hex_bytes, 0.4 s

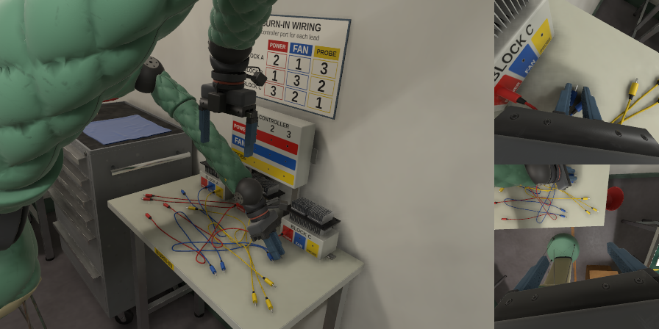R -29 256 716, 0 100 0, 81 0 -59, 110. L 137 659 882, 49 82 -30, -52 0 -85, 20. Base. Camera 1476, 2 39 92, 100 -6 0

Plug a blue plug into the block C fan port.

8008008008008008000007E48027EF800800800D18800800800
